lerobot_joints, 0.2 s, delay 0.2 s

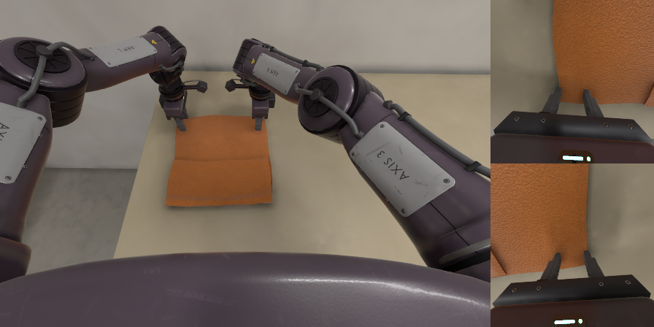R joints 82 -16 -146 21 -55 44 56, 638 -43 215, 0 0 -100, 100 0 0, 44. L joints 87 12 -126 42 -61 24 37, 634 208 215, 0 0 -100, -100 0 0, 42. Torso joints 816. Base. Head 0 60. Camera 122 1 830, 49 0 -87, 0 -100 0
{"right_j1.pos": 82.3, "right_j2.pos": -15.6, "right_j3.pos": -145.9, "right_j4.pos": 21.0, "right_j5.pos": -54.7, "right_j6.pos": 44.4, "right_j7.pos": 55.6, "right_grip.pos": 40, "left_j1.pos": 87.1, "left_j2.pos": 12.3, "left_j3.pos": -126.1, "left_j4.pos": 41.8, "left_j5.pos": -61.3, "left_j6.pos": 24.3, "left_j7.pos": 36.7, "left_grip.pos": 38, "t1.pos": 816.4, "forward.pos": 0.0, "left.pos": 0.0, "turn_left.pos": 0.0, "pan.pos": 0.0, "tilt.pos": 60.1}

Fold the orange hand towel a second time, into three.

{"right_j1.pos": 81.2, "right_j2.pos": -16.1, "right_j3.pos": -146.1, "right_j4.pos": 19.5, "right_j5.pos": -54.9, "right_j6.pos": 44.4, "right_j7.pos": 55.0, "right_grip.pos": 34, "left_j1.pos": 86.5, "left_j2.pos": 11.9, "left_j3.pos": -126.4, "left_j4.pos": 40.9, "left_j5.pos": -61.0, "left_j6.pos": 24.6, "left_j7.pos": 36.5, "left_grip.pos": 35, "t1.pos": 816.5, "forward.pos": 0.0, "left.pos": 0.0, "turn_left.pos": 0.0, "pan.pos": -0.1, "tilt.pos": 60.2}
